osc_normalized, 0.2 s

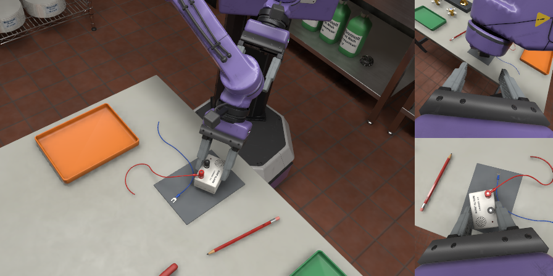R 635 -173 37, 48 -22 -85, -41 -91 0, 49. L 479 -101 158, 71 -33 -62, -42 -91 0, 70. Camera 1131 -243 758, -63 6 -78, 1 100 7

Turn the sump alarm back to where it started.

[0.031, -0.068, 0.120, -0.003, 0.009, 0.187, 0.26, 0.000, 0.000, 0.000, 0.000, 0.000, 0.000, -0.49]
